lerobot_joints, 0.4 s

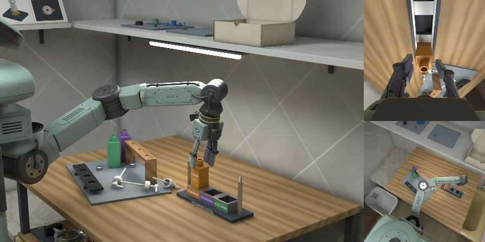R joints -20 110 87 78 -101 -110 31, 764 -149 138, 0 25 -97, -100 -1 0, 54. Torso joints 620. Base. Camera -289 -1495 704, 57 79 -24, 81 -59 0
{"j1.pos": -19.5, "j2.pos": 109.7, "j3.pos": 87.0, "j4.pos": 77.5, "j5.pos": -101.2, "j6.pos": -109.6, "j7.pos": 31.4, "grip.pos": 45, "t1.pos": 619.9, "forward.pos": 0.0, "left.pos": 0.0, "turn_left.pos": 0.0}

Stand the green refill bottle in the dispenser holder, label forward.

{"j1.pos": -28.7, "j2.pos": 112.2, "j3.pos": 83.1, "j4.pos": 83.4, "j5.pos": -102.7, "j6.pos": -111.0, "j7.pos": 36.9, "grip.pos": 45, "t1.pos": 620.0, "forward.pos": 0.0, "left.pos": 0.0, "turn_left.pos": 0.0}
